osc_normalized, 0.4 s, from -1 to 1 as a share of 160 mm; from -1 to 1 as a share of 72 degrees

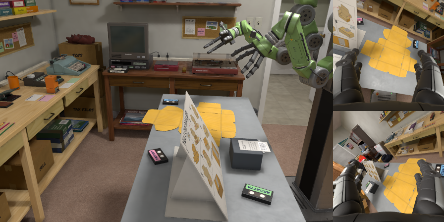R 599 -84 1255, 76 60 -24, 37 -71 -59, 126, tips 18 -74 147, 18 74 147, -18 74 147, -18 -74 147. L 551 234 1217, 67 -17 -72, 4 -96 26, 126, tips 18 74 147, 18 -74 147, -18 -74 147, -18 74 147. Base. Camera 961 1432 1522, -6 -91 -40, -100 6 1

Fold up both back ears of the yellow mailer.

[-0.096, -0.320, -0.149, -0.167, 0.137, -0.057, -1.00, 0.000, 0.000, 0.000, 0.000, 0.000, 0.000, 0.000, 0.000, 0.000, 0.000, 0.000, 0.000, 0.000, 0.000, 0.000, 0.000, 0.000, 0.000, -1.00, 0.000, 0.000, 0.000, 0.000, 0.000, 0.000, 0.000, 0.000, 0.000, 0.000, 0.000, 0.000, 0.000, 0.000, 0.000]
